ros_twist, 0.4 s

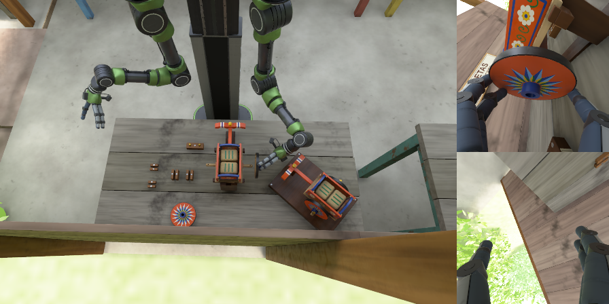R 333 -576 203, 78 -20 -59, 46 83 32, 126, tips 0 -75 146, 12 74 147, -12 74 147. L 504 225 106, 54 -83 -13, -29 -4 -95, 107, tips 0 65 145, 12 -69 146, -12 -49 149. Base. Camera 882 108 1302, -35 -3 -94, -3 100 -2

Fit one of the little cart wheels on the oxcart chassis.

right_twist: {linear: {x: 0.000, y: 0.000, z: 0.000}, angular: {x: 0.00, y: 0.00, z: 0.00}}
right_gripper: {position: 0.126}
right_thumb: {thumb_x: 0.000, thumb_y: 0.000, thumb_z: 0.000}
right_index: {index_x: 0.000, index_y: 0.000, index_z: 0.000}
right_middle: {middle_x: 0.000, middle_y: 0.000, middle_z: 0.000}
left_twist: {linear: {x: 0.000, y: -0.003, z: -0.002}, angular: {x: 0.00, y: 0.00, z: 0.00}}
left_gripper: {position: 0.092}
left_thumb: {thumb_x: 0.000, thumb_y: 0.005, thumb_z: 0.000}
left_index: {index_x: 0.000, index_y: 0.000, index_z: 0.000}
left_middle: {middle_x: 0.000, middle_y: -0.004, middle_z: 0.000}
cmd_vel: {linear: {x: 0.000, y: 0.000}, angular: {z: 0.000}}
